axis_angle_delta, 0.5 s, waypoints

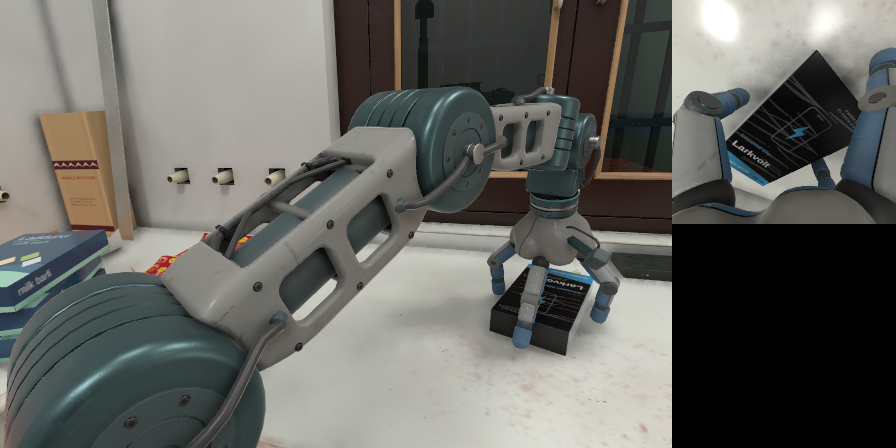R 257 -717 33, 7 -17 -98, 92 40 0, 124, tips 0 -71 157, 124 0 138, 0 72 157, -124 0 138. Camera -100 -193 361, 86 -39 -31, -43 -90 -6

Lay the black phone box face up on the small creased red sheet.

position: 0.0 0.0 -0.4; rotation: -1.00 -0.01 0.00 0.2; gripper: 10.3; thumb: 0.0 1.2 0.0; index: 0.0 0.0 0.0; middle: 0.0 -1.1 0.0; ring: 0.0 0.0 0.0
